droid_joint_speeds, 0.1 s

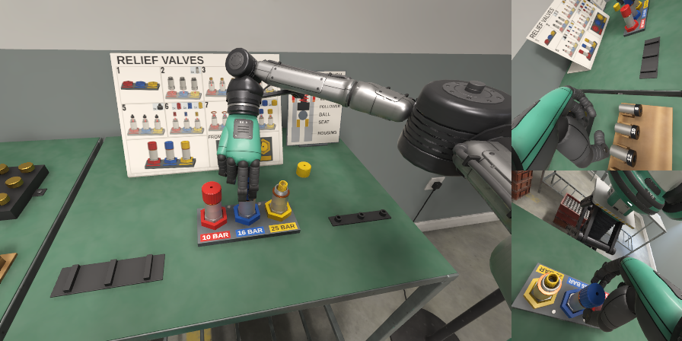R joints 101 35 -93 71 126 -108 -118, 489 -168 100, 0 2 -100, -93 36 1, 41, tips 15 19 124, 24 75 125, 6 75 125, -10 40 66, -21 39 60. L joints 116 75 -101 86 122 -71 -51, 522 361 152, 0 0 -100, -51 86 0, 13, tips 17 -27 107, 17 -67 108, 6 -43 74, -10 -41 66, -22 -40 59. Torso joints 222. Base. Head -22 31. Camera 150 -32 433, 71 -32 -63, -37 -93 6

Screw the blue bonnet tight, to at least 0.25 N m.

[0.00, -0.04, -0.01, -0.05, 0.00, -0.03, 0.00, 0.58, 0.000, 0.000, 0.000, 0.000, 0.000, 0.000, 0.000, 0.000, 0.000, 0.000, 0.000, 0.000, 0.000, 0.000, 0.000, -0.01, 0.00, 0.00, -0.01, 0.01, 0.00, -0.01, 0.86, 0.000, 0.000, 0.000, 0.000, 0.000, 0.000, 0.000, 0.000, 0.000, 0.000, 0.000, 0.000, 0.000, 0.000, 0.000, 0.000, 0.000, 0.000, 0.00, 0.00, 0.00]
